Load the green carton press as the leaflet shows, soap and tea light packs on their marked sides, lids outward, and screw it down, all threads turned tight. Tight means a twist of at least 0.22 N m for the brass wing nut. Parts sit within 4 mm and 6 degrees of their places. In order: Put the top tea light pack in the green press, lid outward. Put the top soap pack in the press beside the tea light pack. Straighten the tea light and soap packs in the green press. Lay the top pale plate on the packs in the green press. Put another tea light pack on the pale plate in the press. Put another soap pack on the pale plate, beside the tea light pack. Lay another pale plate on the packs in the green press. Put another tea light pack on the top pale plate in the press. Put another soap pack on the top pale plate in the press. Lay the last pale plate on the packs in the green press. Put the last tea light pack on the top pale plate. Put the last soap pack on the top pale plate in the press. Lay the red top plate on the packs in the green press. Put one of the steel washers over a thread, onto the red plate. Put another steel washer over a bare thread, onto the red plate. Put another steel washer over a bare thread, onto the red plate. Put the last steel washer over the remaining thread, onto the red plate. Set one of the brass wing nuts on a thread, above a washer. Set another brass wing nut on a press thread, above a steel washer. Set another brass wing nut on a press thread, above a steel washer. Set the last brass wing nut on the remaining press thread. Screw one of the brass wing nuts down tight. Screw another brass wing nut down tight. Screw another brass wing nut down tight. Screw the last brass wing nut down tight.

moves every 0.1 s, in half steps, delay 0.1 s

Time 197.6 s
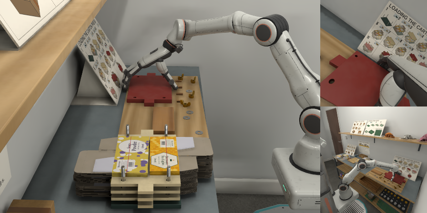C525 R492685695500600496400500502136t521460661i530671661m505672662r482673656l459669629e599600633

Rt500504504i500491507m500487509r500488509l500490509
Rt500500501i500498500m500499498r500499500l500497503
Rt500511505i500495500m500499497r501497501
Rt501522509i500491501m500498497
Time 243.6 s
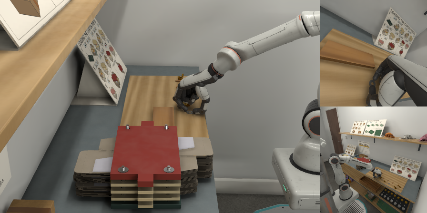C525 R531686641497600502413496549009t524543654i525585657m509562605r486557593l470556584e650579589

Rt501504499i501496499m500500495r500500496l501500496
Rm500500495r500500496l501501497
Rm500500496r500500496l500501497
Rm500500496r500501496l500501497
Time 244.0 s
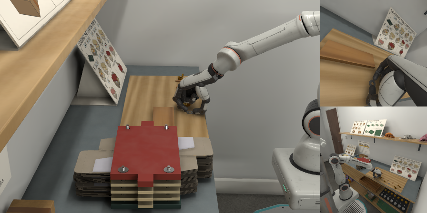C525 R531687641497600502413496549009t524543654i526585657m509562599r486557588l470556580e650579589

hold
R500498500
R500488500m500501499r499502498l500500499
R500470500
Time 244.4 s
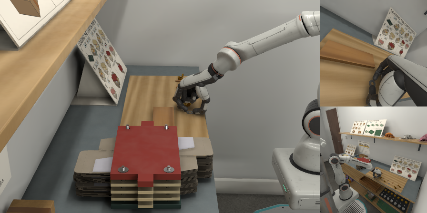C525 R531686641497600502413496549009t524544654i526585657m509562595r486558585l470558577e650579589

R500450500t500503499m500501500r500501500
R500432500m500500501r500500501l501500501
R502414500m500500502r500500502
R499402496500498500500
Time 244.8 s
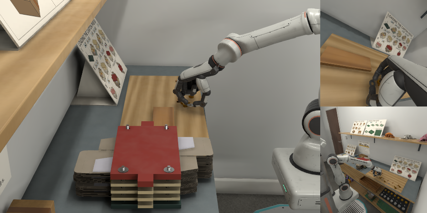C525 R531676641496600502413496549009t524543655i526585657m509563595r486559584l469558576e654580587

R493398489
R480414470500496498500
R461442446498492499500
R449468428498490499500
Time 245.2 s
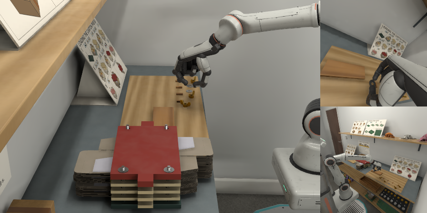C525 R528654636496600502412495547009t524543655i526585657m509563596r486559585l470558577e658580587

R444486417500490500500m500500499r500500499
R443498415500490500500l500500499
R441500414498490500500m500500498
R441500416498490500500
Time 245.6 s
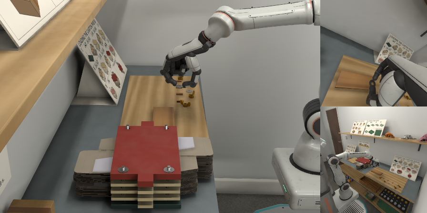C525 R516652618497600503409496541009t524543655i526585657m509563595r486559585l469558577e651579592

R441500416499488502500
R443500415497488503500
R443500415496490501500
R443500415498490500500
